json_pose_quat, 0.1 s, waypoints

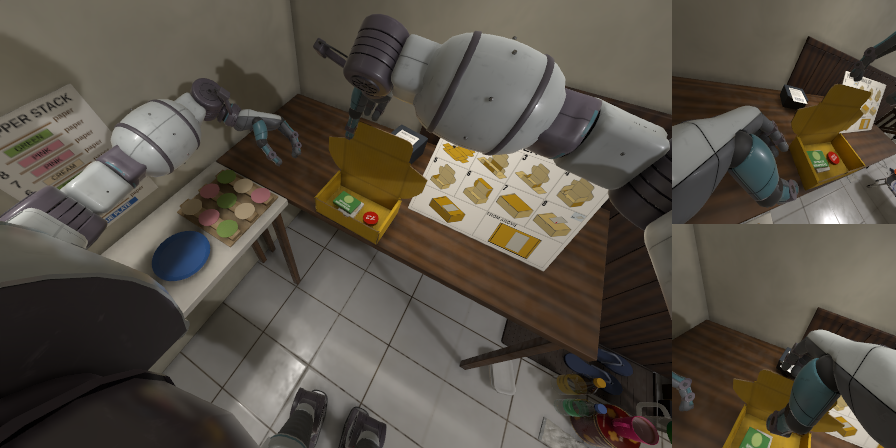R 672 157 1105, 5 24 -97, 97 -25 -1, 78, tips 21 9 153, 30 107 155, 6 108 155. L 643 371 953, -39 -67 -63, -92 36 18, 52, tips 22 -22 153, 30 -94 154, 6 -95 154. Base. Camera 113 23 1521, 51 18 -84, 34 -94 0
{"right": {"position": [0.672, 0.157, 1.105], "rotation": [0.080, -0.785, -0.607, -0.096], "gripper": 0.078, "thumb": [0.021, 0.009, 0.153], "index": [0.030, 0.107, 0.155], "middle": [0.006, 0.108, 0.155]}, "left": {"position": [0.643, 0.371, 0.953], "rotation": [0.397, 0.541, -0.722, 0.169], "gripper": 0.052, "thumb": [0.022, -0.022, 0.153], "index": [0.030, -0.094, 0.154], "middle": [0.006, -0.095, 0.154]}, "base": [0.000, 0.000, 0.000]}

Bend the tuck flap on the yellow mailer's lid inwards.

{"right": {"position": [0.719, 0.174, 1.086], "rotation": [0.075, -0.785, -0.607, -0.101], "gripper": 0.080, "thumb": [0.021, 0.008, 0.153], "index": [0.030, 0.108, 0.155]}, "left": {"position": [0.654, 0.372, 0.954], "rotation": [0.457, 0.563, -0.663, 0.185], "thumb": [0.022, -0.021, 0.153], "index": [0.030, -0.093, 0.154]}}
